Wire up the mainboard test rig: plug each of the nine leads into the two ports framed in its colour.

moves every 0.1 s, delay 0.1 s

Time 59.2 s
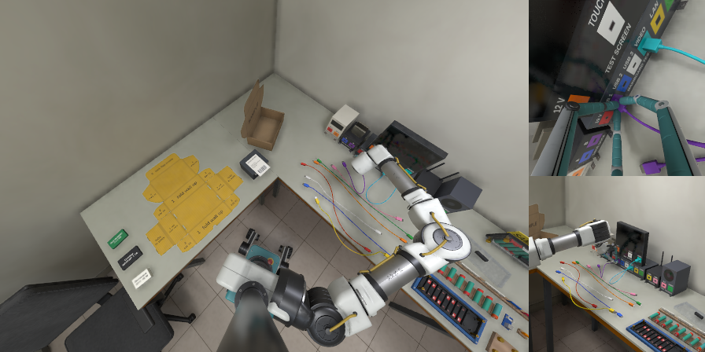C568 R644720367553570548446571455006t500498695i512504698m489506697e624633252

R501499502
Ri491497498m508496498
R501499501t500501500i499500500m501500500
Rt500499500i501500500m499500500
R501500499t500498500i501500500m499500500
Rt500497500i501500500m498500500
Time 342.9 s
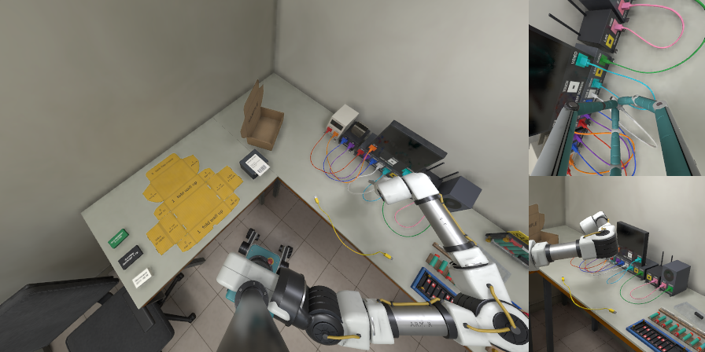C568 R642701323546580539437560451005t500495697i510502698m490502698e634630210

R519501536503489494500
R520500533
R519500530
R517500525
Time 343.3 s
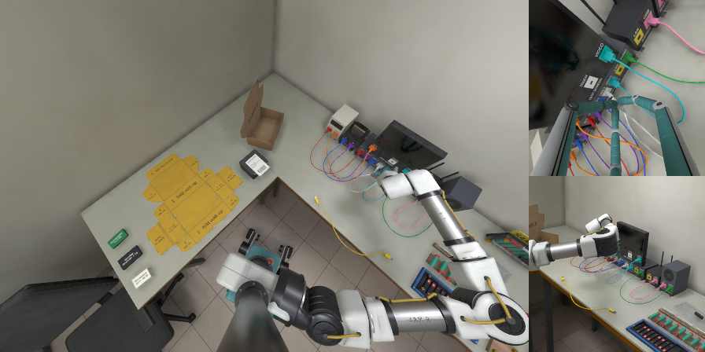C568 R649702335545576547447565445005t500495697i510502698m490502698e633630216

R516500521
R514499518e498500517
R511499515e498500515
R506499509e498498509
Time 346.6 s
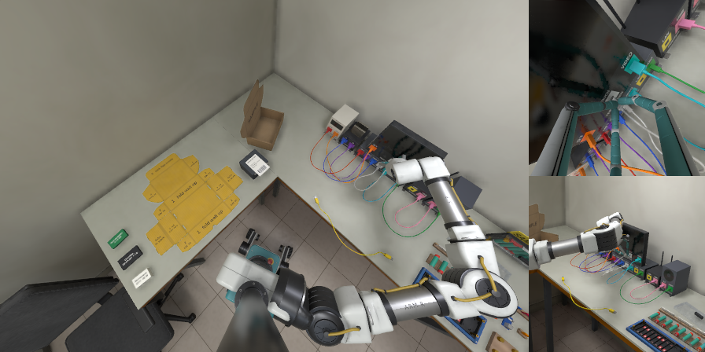C568 R660701347545576547448566446004t500496696i510503698m490503698e632630225

R505500505
R505500506t500499500
R506500506i487495495
R506500506t500501500i488494496m512494496
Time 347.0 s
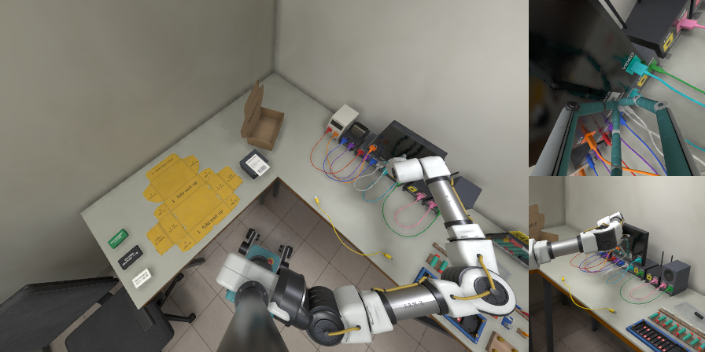C568 R661701348545576547448565445005t500496696i510506698m489505698e633630226

R506500505t500501500
R505500504500500499500
hold
hold
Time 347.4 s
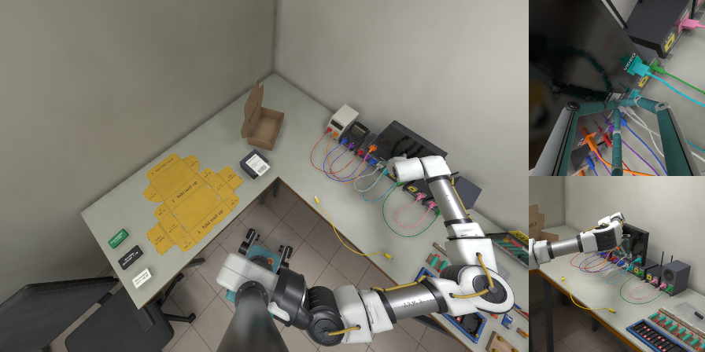C568 R662701349545576547448565445006t500497696i509508698m489507698e633630227

R500499500500500500500
hold
hold
R501499501
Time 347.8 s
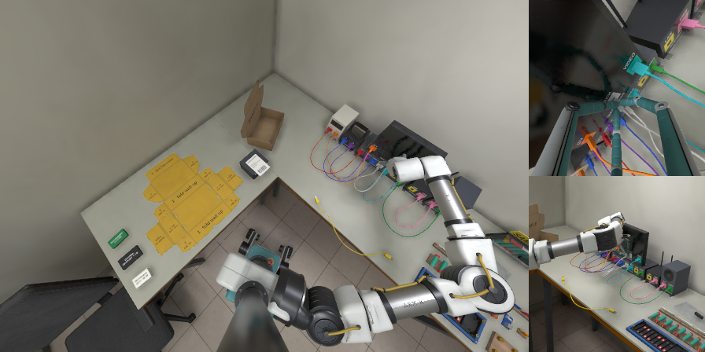C568 R661701348545576547447565445005t500497696i510506698m489506698e633630226

hold
hold
R503499502
R505498504502500499500
R505498504
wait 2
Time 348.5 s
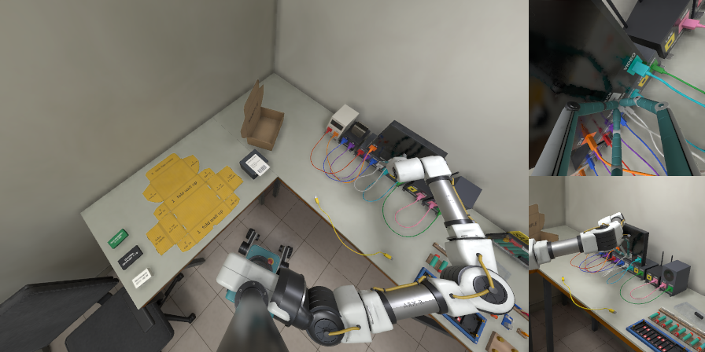C568 R662701349545576548448565445006t500497696i509507698m489506698e633631226

hold
R506500505
R508500506
hold
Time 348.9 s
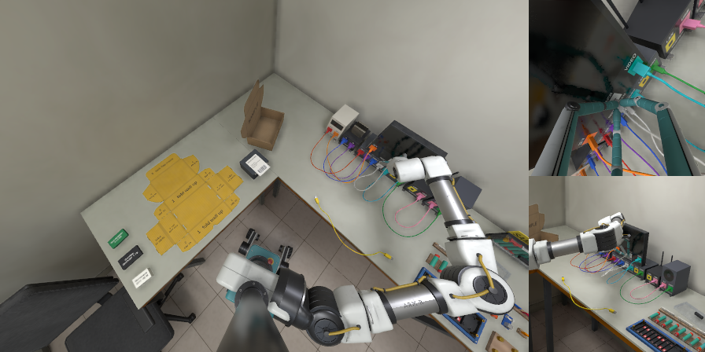C568 R662701349545576548448565445006t500497696i509508698m489507698e633631227

hold
Rm514492495
hold
hold
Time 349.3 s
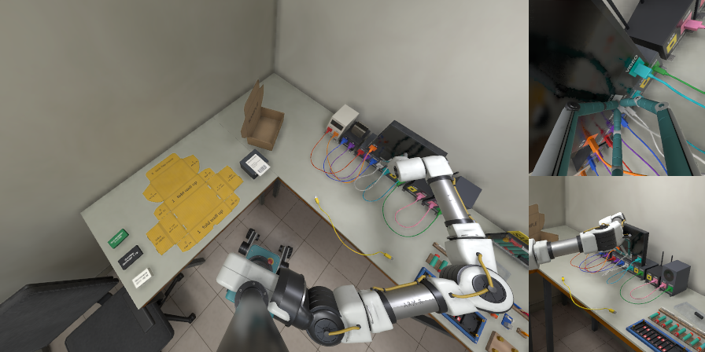C568 R663700350545576548448565445006t500497696i510508698m489508698e633631227

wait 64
R503501502t500499500i490492496m512492496
R501501502t500494501i495495498m506495498
R500502501t500488503i502499501m499499501
R499502500t500487503i506501502m495502501
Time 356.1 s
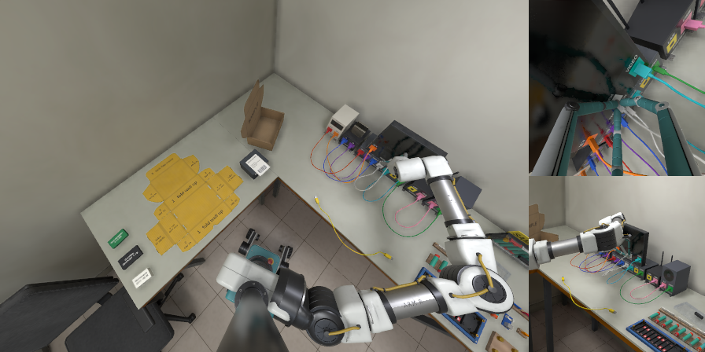C568 R663701350545576548448565445010t500493697i511508698m489507698e633631227

R498502499t500489503i506502502m494502502
R497501498t500487503m496502501
R494496496t500487503i501501500
R491491493t500487504
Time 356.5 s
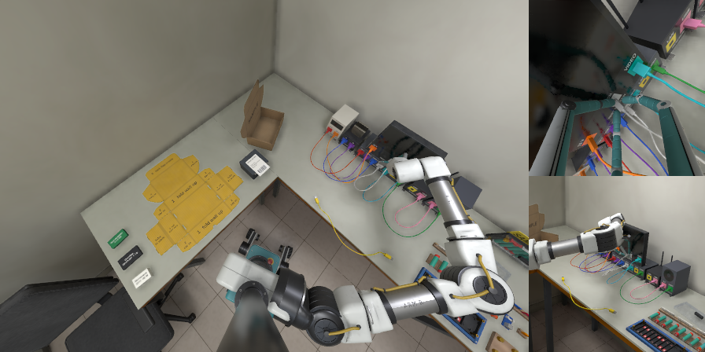C568 R661701349545575548448566446021t500487698i517509700m484509700e633631226

R485485489t500488504m501500500
R479484486
R472486483499498500500t500497500
R467488480499496500500t500505498
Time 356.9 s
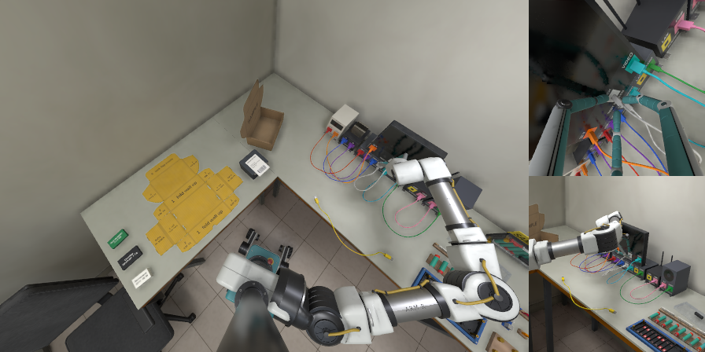C568 R656698345545575548448566446029t500474702i516509700m484509700e633629221

R460491479499493501500t500507498e502497480
R456494477498490502500
R450497475498486502500
R446499473498482502500
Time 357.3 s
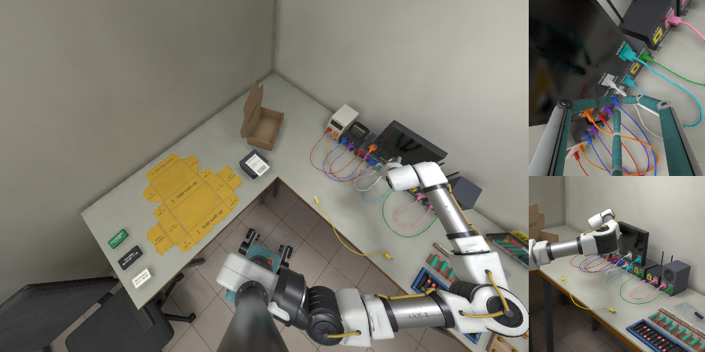C568 R644695339540576551452565441024t500481700i516509700m484509700e633629214

R444501472499479502500
R443504472500478502500
R444509472501477502500
R446513472501476502500
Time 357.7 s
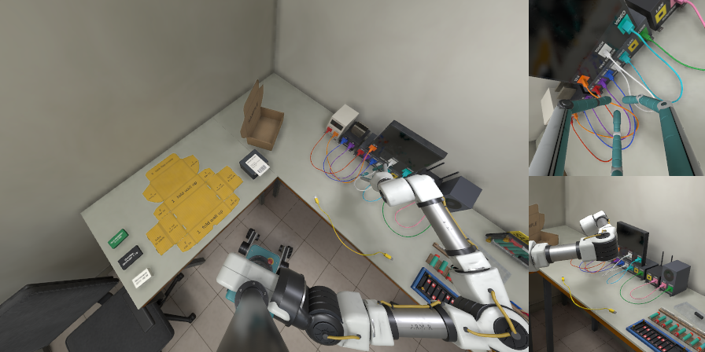C568 R625696331526577558466564431024t500481700i516509700m484509700e635634203

R449518471502476501500e500522462
R451521471504476501500
R452525471505476500500
R452527472506477500500
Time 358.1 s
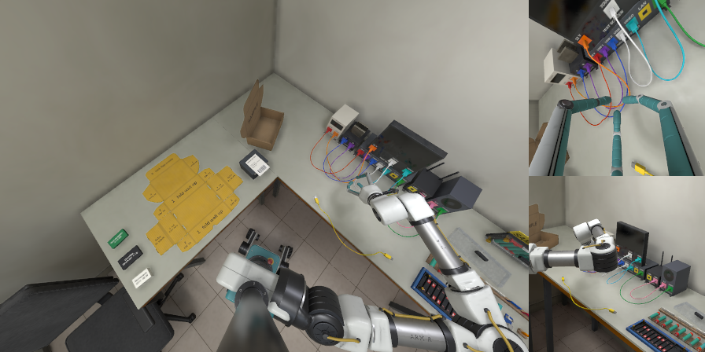C568 R607702322509575565485566426024t500481700i516509700m484509700e635641191

R454527472506478500500
R455526474507480499500
R458524475507483499500
R461523477506486499500
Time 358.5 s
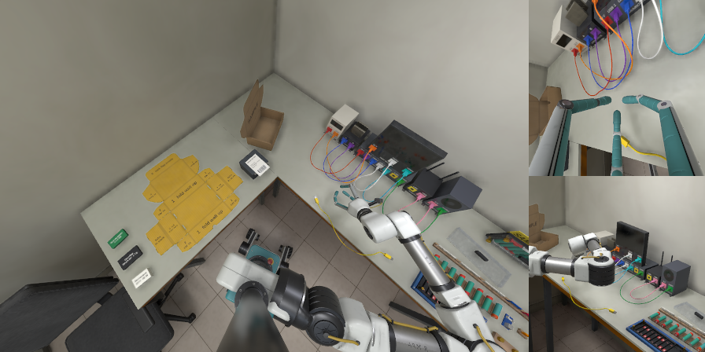C568 R592711313493570571503571430024t500481700i516509700m484509700e633649182

R464520480505488499500
R467518482505490500500
R471516484504492500500
R475514485503494500500
